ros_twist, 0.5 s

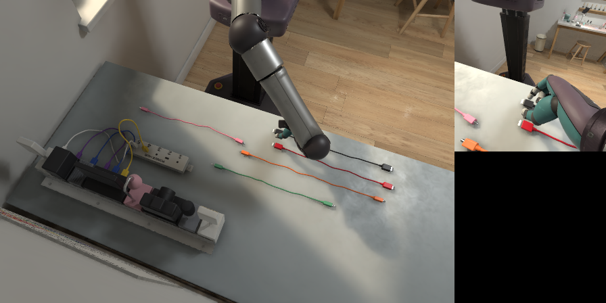R 412 275 833, 0 -49 -87, -100 -1 0, 13, tips 15 27 125, 15 66 125, 6 43 74, -10 41 66, -21 39 59. Base. Camera 969 316 1797, -39 -17 -90, -37 93 -1

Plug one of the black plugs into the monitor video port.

twist: {linear: {x: -0.033, y: 0.002, z: -0.062}, angular: {x: 0.00, y: 0.00, z: 0.00}}
gripper: {position: 0.018}
thumb: {thumb_x: 0.000, thumb_y: 0.000, thumb_z: 0.000}
index: {index_x: 0.000, index_y: 0.002, index_z: 0.000}
middle: {middle_x: 0.000, middle_y: 0.000, middle_z: 0.000}
ring: {ring_x: 0.000, ring_y: 0.000, ring_z: 0.000}
little: {little_x: 0.000, little_y: 0.000, little_z: 0.000}
cmd_vel: {linear: {x: 0.000, y: 0.000}, angular: {z: 0.000}}
